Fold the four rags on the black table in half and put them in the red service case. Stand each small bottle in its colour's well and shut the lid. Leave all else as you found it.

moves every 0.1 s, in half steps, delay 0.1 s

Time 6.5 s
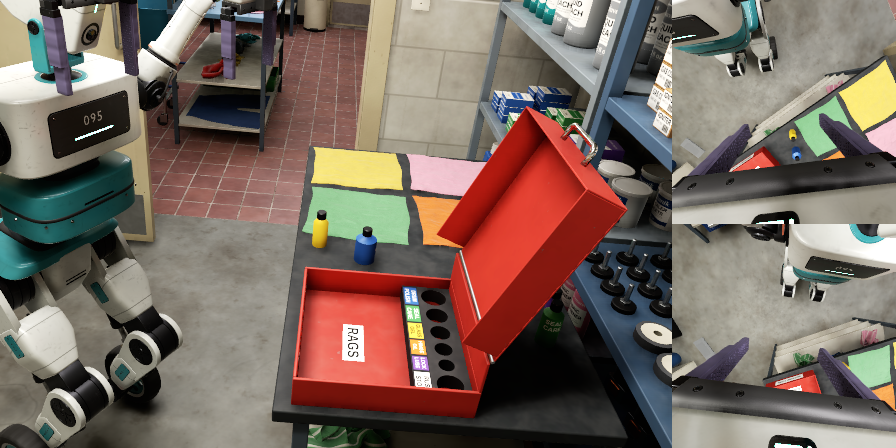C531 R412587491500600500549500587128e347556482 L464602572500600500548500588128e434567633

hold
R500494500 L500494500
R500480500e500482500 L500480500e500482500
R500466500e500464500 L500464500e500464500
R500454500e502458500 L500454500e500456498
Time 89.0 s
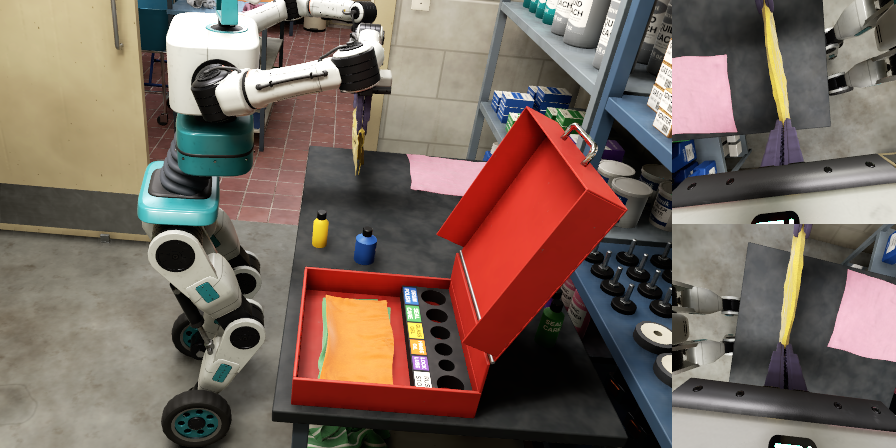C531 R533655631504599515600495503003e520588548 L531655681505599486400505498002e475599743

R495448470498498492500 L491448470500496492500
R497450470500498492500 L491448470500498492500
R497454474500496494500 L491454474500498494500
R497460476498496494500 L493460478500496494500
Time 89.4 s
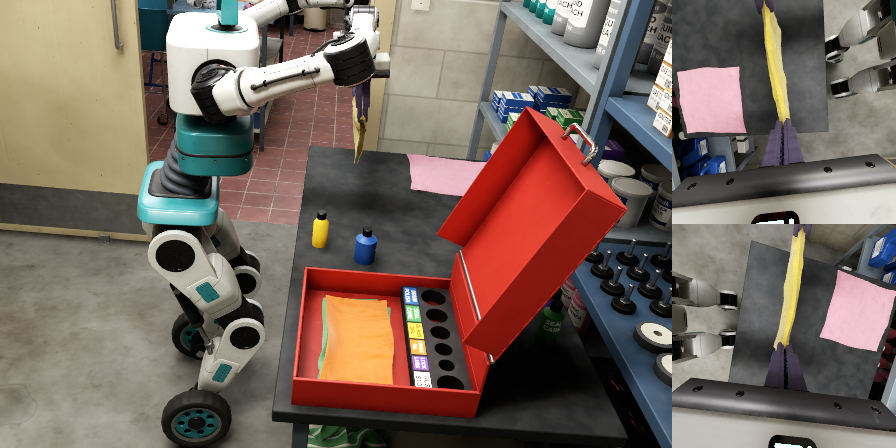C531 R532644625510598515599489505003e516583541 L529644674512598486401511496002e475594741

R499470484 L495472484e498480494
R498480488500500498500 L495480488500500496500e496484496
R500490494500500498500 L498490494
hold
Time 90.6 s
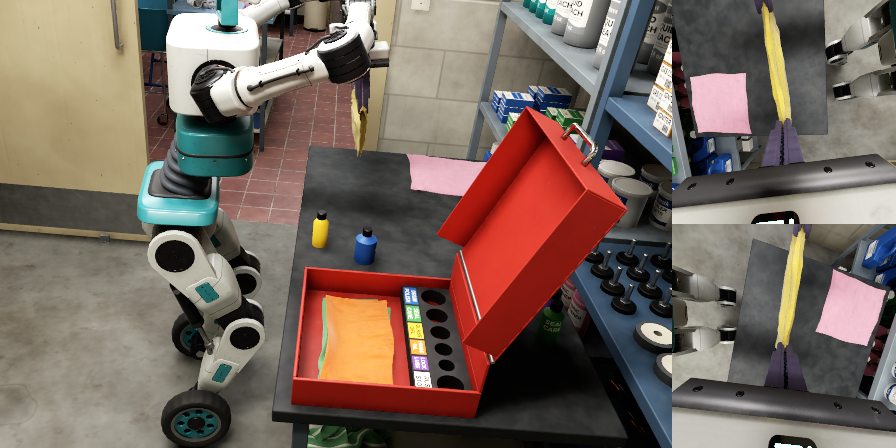C531 R531637620513598515599486506003e513580537 L528638670515598487401514495002e476589739

B500500478
B500500473
R500500498 B500500467
B500500462
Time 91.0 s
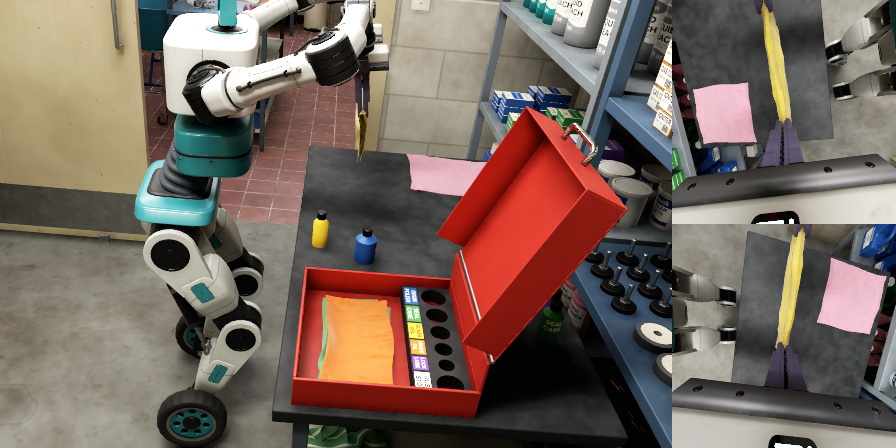C531 R531637613514598514599486498003e507580531 L532638663514598486401514503002e483589735

L502498498 B500500456
B500500451
B500500446
B500500442
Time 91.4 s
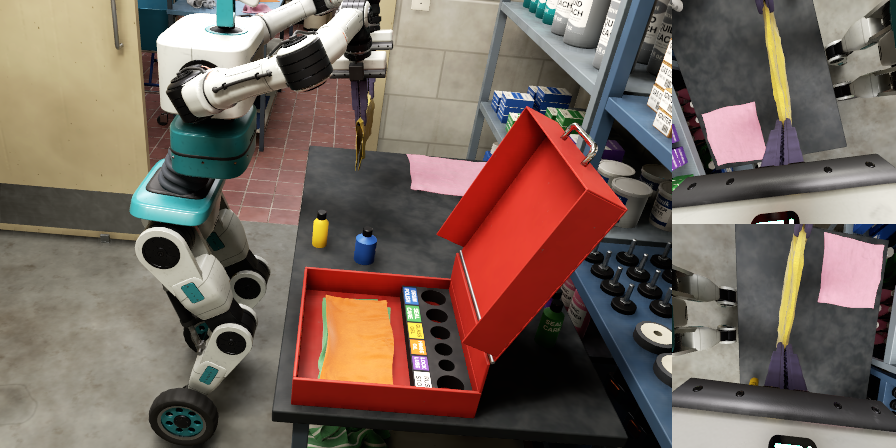C531 R529637598516598511598486484003e495580521 L537638647512598484402514517002e498589726

B500500438
R500500498 B500500434
B500500430
B500500427
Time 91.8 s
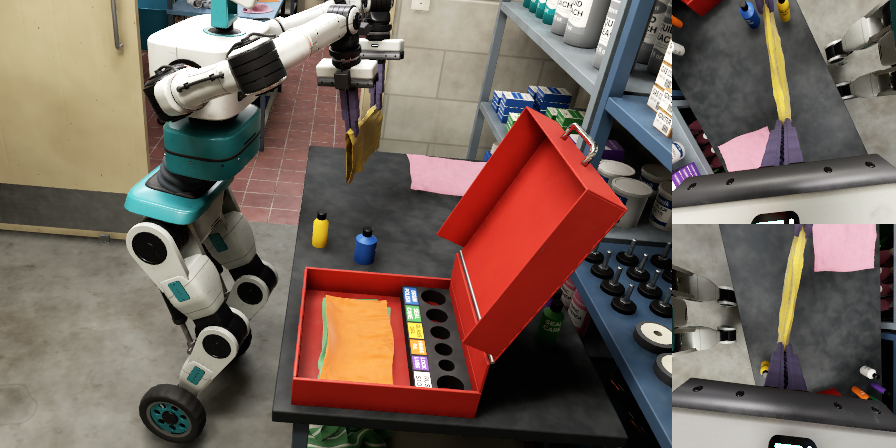C531 R523637578518598508593486465003e474580510 L540638624508598482408514536002e517589711

B500500425
L500500500 B500500422
B500500420
B500500419
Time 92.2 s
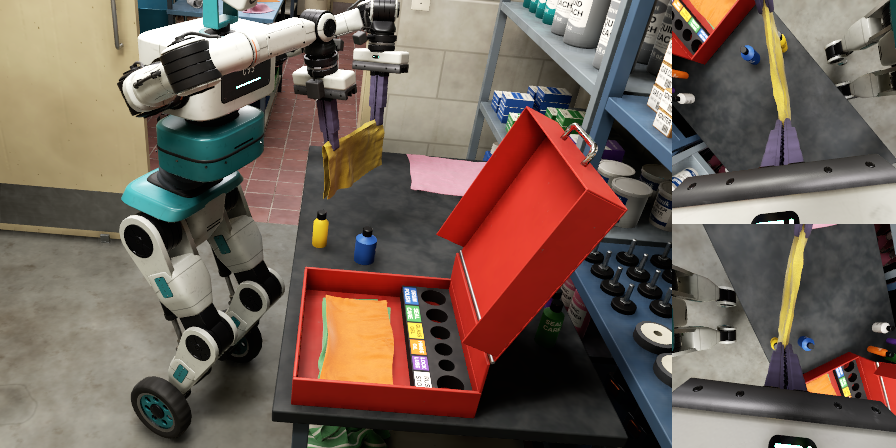C531 R510637556520598504582486444002e447580501 L538638597504598480419514556002e536589687

L498500500 B500500418
B500500417
R498500500 L500500500 B500500417
B500500417
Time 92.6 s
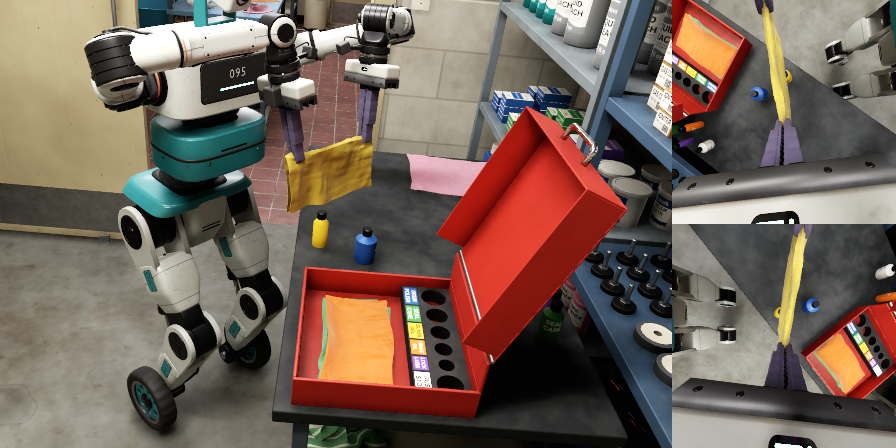C531 R491637537520598499565486425002e417580500 L529638569499598480436514575002e550589657

B500500418
B500500419
R500500500 B500500421
B500500423
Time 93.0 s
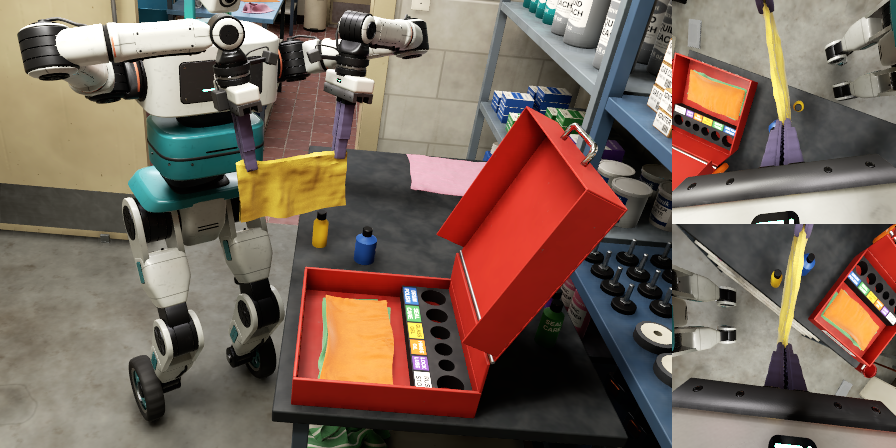C531 R468637523519598494544486411003e386580506 L513638545494598481457514589002e555589624

B500500426
B500500428
B500500431
B500500435
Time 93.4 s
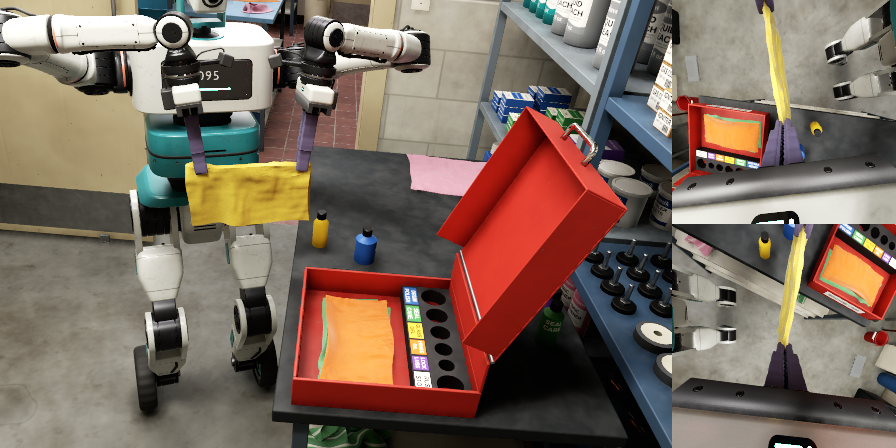C531 R445637516517598489523486404003e361580519 L493638527489598483478514597002e552589594

B500500440
B500500444
B500500448
R500500500 B500500453
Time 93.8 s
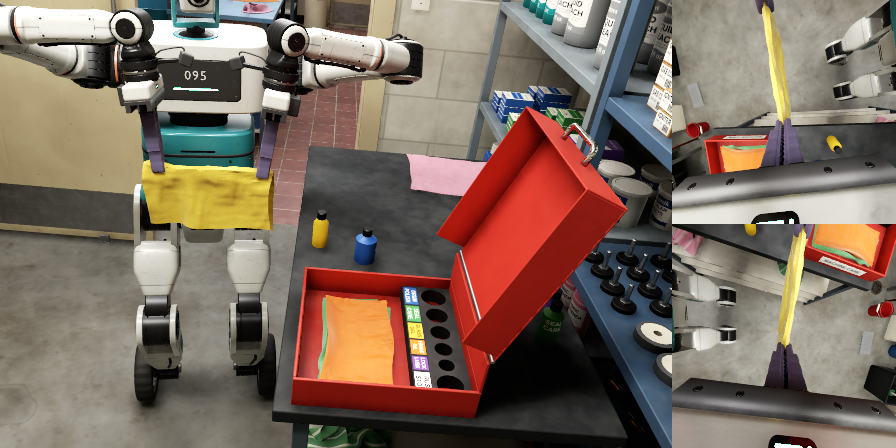C531 R425637515515598487504486401003e343580533 L475638517487598485497514599002e545589571

B500500458
R502500500 L502500500 B500500464
B500500469
B500500475
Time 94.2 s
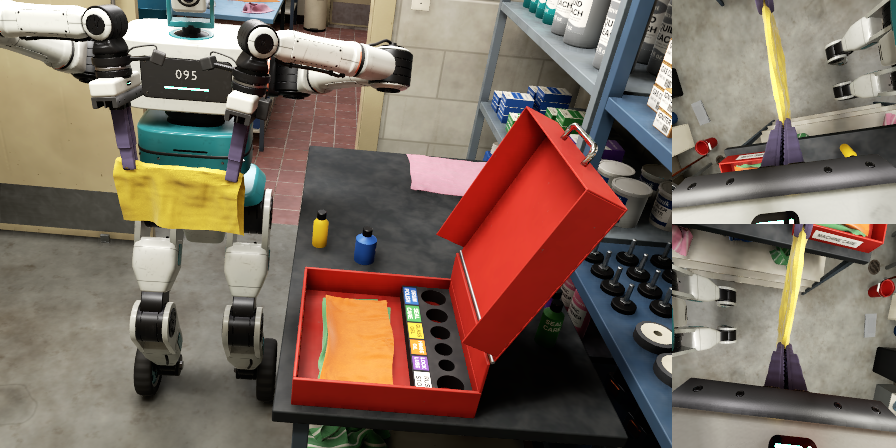C531 R412637516513598485492486401003e333580545 L462638511485598487509514599002e538589555

L502500502 B500500481
B500500487
R502500500 L502500500 B500500493
B503500498
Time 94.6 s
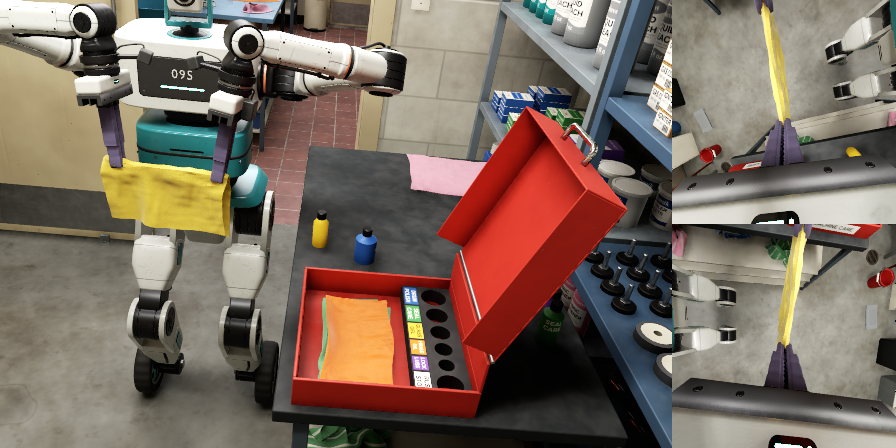C531 R407637517512598484487486402003e328580551 L456638510484598488514514598002e534589549

B511500500
B524500500
L500502496 B537500500
L500502496502500500500 B548500501
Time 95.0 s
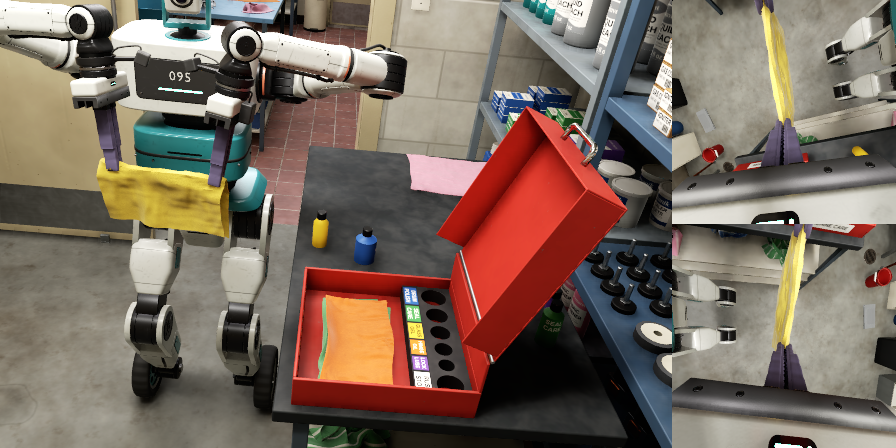C531 R407637510512598484487485402003e328580546 L456637503484598487514515598002e533589543

B555500501
B559500500
B560500500
B558500501
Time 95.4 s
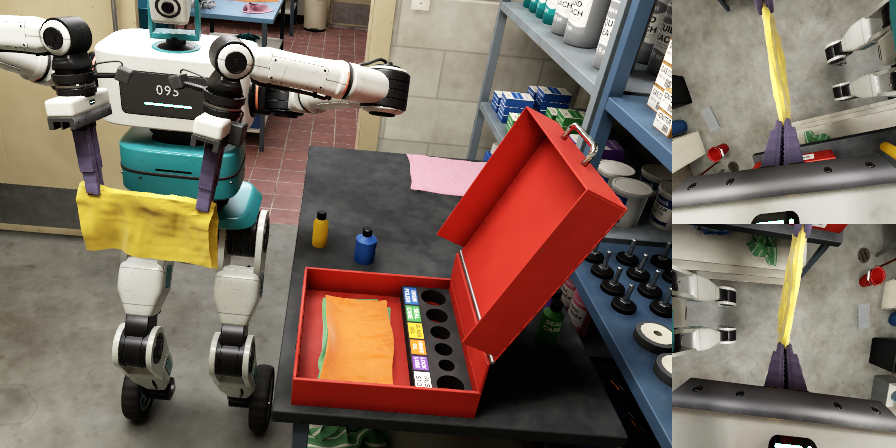C531 R406637485512598484487486402003e327580522 L455638478484598488514514598002e532589520

B553500501
B545500500
B535500500
B522500500
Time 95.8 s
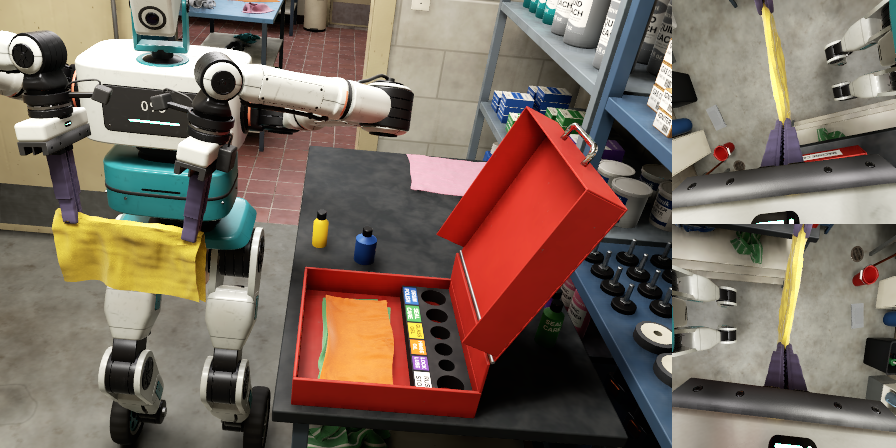C531 R405638462512598485487486402003e326580498 L454638455484598489514514598002e531589496

B509500501
B501500504
B498500512
B499500521
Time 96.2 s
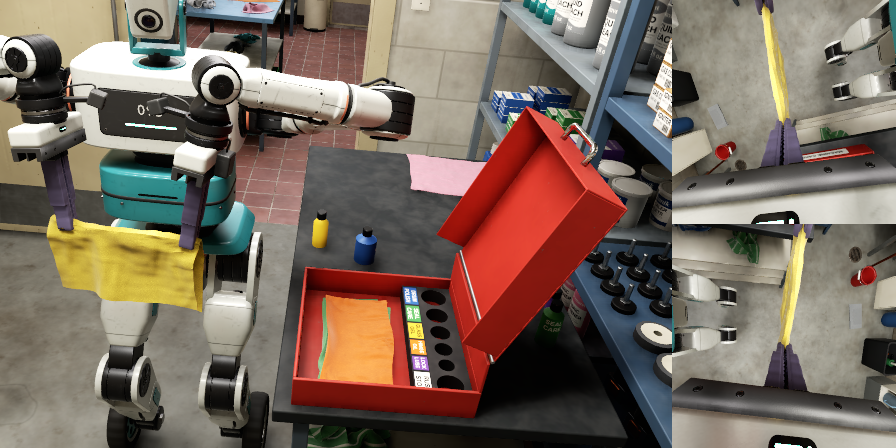C531 R406637458512598484488486402003e326580492 L455638452484598488513514598002e531589490

B500500530
L502500498 B501500538
L502500500 B501500546
R502500500 B501500553
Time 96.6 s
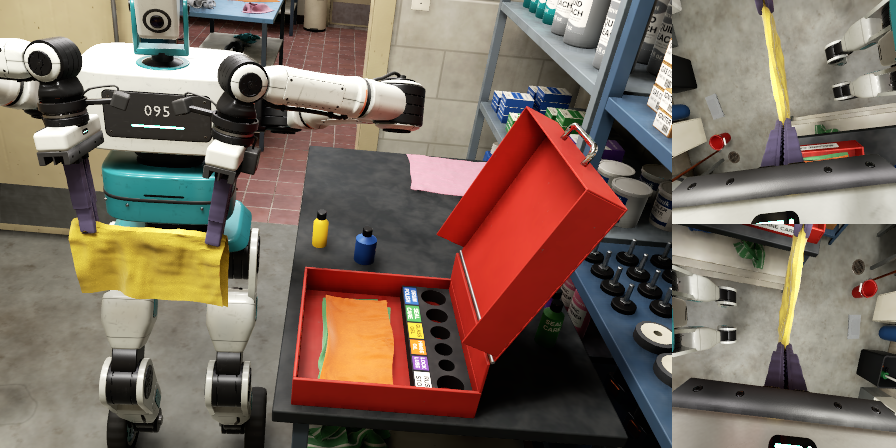C531 R416637457514598486498486401003e333580484 L466638456485598486503514599002e537589501

B500500560
L502500500 B500500565
L502500502500498500500 B500500570
B500500574
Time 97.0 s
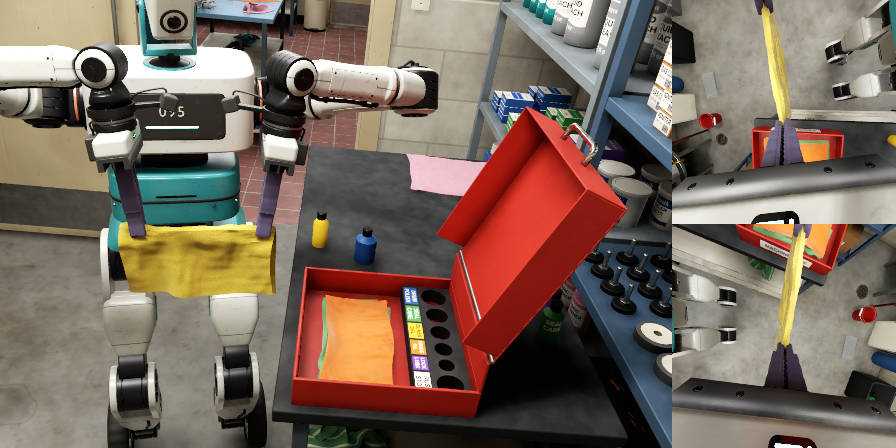C531 R437638457516598489517486402003e349580468 L486638466488598484484514598002e547590522

B500500577
B500500578
B500500579
B500500579
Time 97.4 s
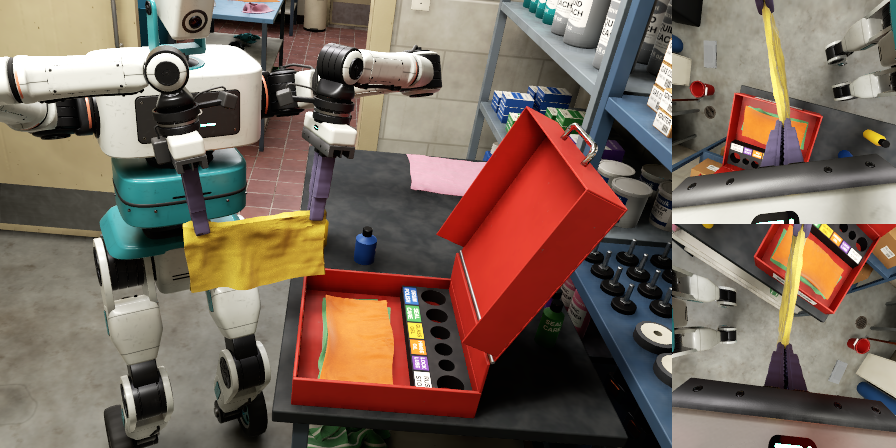C531 R461638463518598493540486409003e373580453 L507638483492598481460514591002e552590553

B500500577
B500500575
B500500572
B500500567
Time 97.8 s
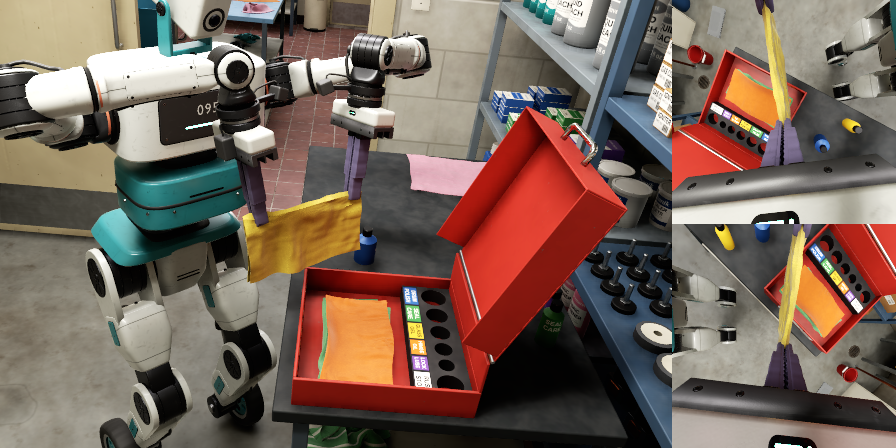C531 R483638475519598497560486421003e400580444 L523638505497598480440514579002e551590584

B500500562
B500500556
B500500549
B500500541
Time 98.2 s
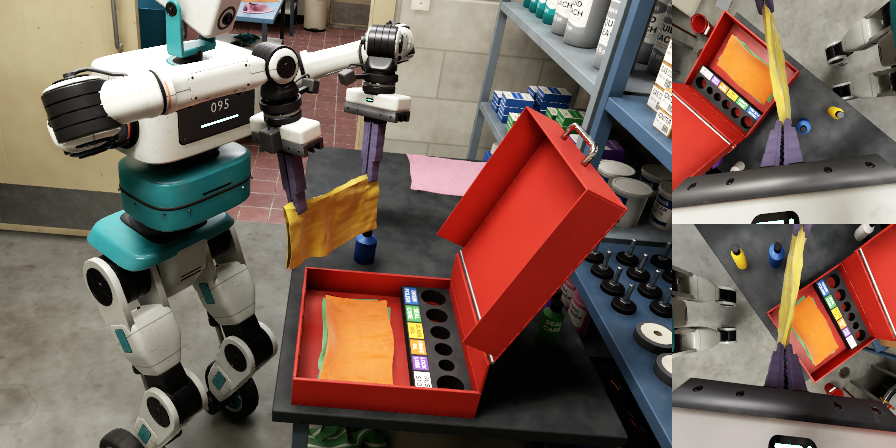C531 R498638488520598501574486434002e424580442 L532638525501598480426514566002e544590608

B500500533
L500500498 B500500525
R498500498 B500500516
L500500498 B500500507
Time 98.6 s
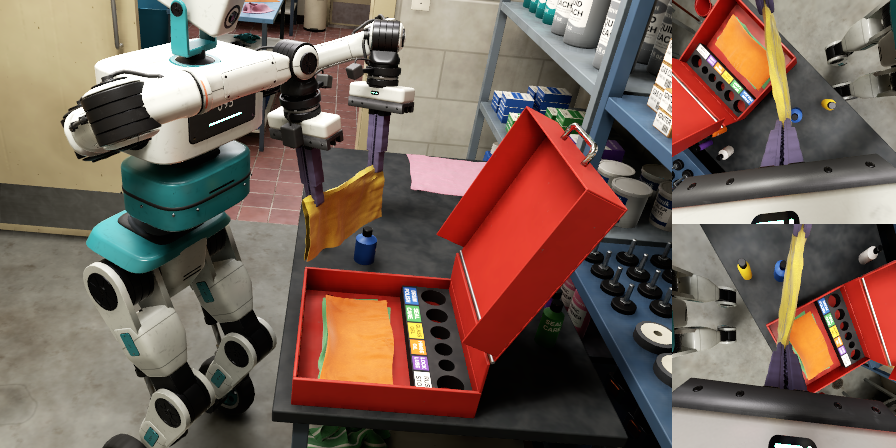C531 R505638495519598503580486441002e436580442 L535638535503598480420514559002e538590621

hold
hold
hold
hold
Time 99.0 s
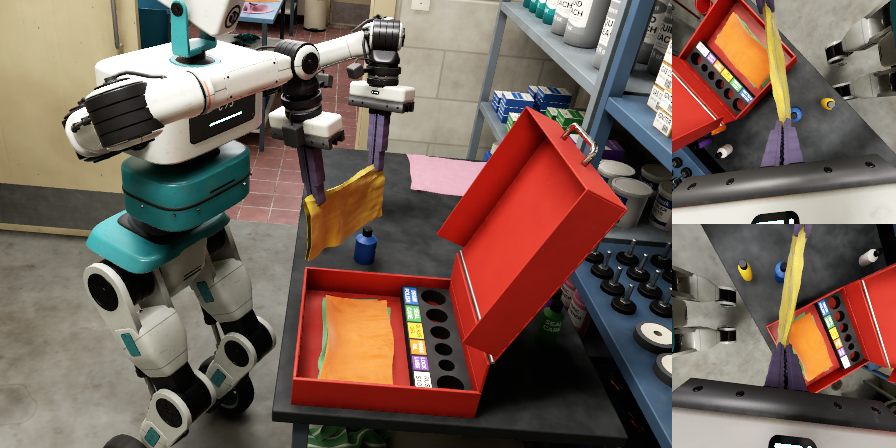C531 R505638495520598503580486441002e438580442 L535638535503598480420514558002e538590622

hold
hold
R506500492500496498500 L500500496500496498500
R513502483498492498500 L502500490500492498500
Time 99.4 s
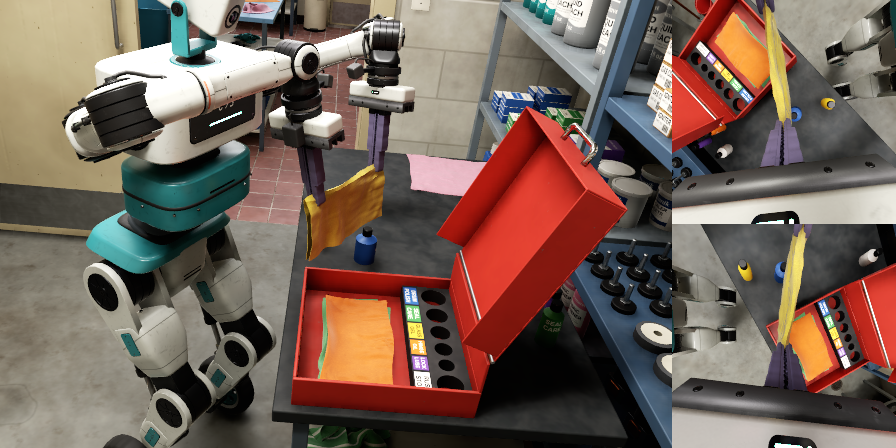C531 R505638495520598503580486442002e438580442 L535638535503598480420514558002e538590622

R519502471498490496500 L505500482498490496500
R526502463498486494500 L505500478498486494500
R532502455498482494500 L505500472498482494500
R536504451496480494500 L505500468496480492500
